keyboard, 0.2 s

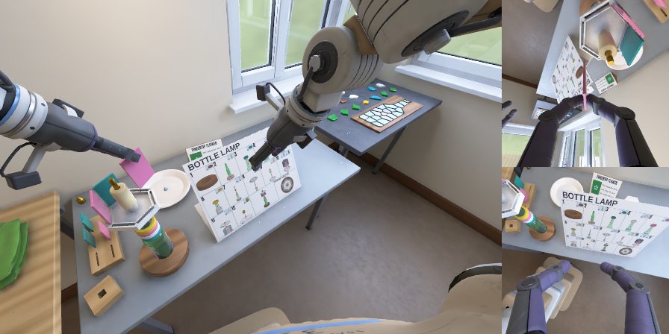R 34 287 312, -29 91 30, 71 0 70, 46, tips 0 -31 146, 0 31 147. L -235 253 282, 23 85 47, -93 5 36, 0, tips 0 8 146, 0 -8 146. Base. Head -20 45. Camera 678, 0 71 71, 100 0 0

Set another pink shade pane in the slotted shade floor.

L> a2 f22 s28 k1 e3 j2
